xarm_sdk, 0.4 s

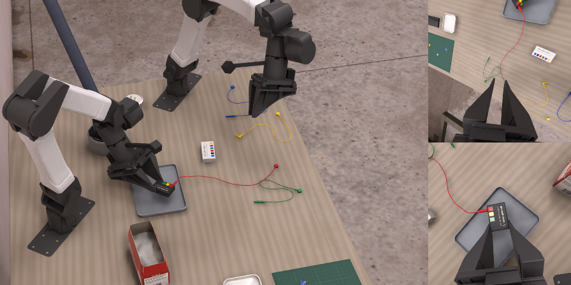R 220 -112 42, 51 -3 -86, -2 -100 3, 34. L 394 84 194, 8 -41 -91, -66 66 -36, 20. Camera 908 -1196 1311, -33 67 -66, 90 44 0
right.set_servo_cartesian([220.3, -111.8, 42.0, 178.2, -30.7, 0.0])
right.set_gripper_position(387)
left.set_servo_cartesian([394.0, 83.8, 194.3, -158.5, -12.6, -139.9])
left.set_gripper_position(225)

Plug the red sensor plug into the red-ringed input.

right.set_servo_cartesian([220.1, -111.9, 41.7, 178.2, -30.7, -0.1])
right.set_gripper_position(274)
